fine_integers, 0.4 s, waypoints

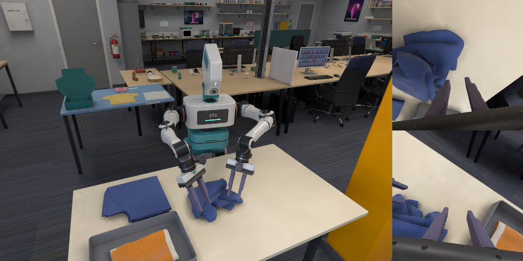R 737 -200 912, 36 31 -88, 65 -76 0, 48. L 651 -29 857, 34 -28 -90, 64 77 0, 38. Base. Camera 1435 -386 1635, -87 19 -46, 21 98 1
73669,-20035,91175,-27136,-10047,-6766,4780,65069,-2871,85682,9146,25473,-2148,3753,0,0,0

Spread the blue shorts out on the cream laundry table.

73671,-20039,91170,-27133,-10049,-6764,4780,66705,-2178,82617,9913,25310,-2823,3453,0,1,1
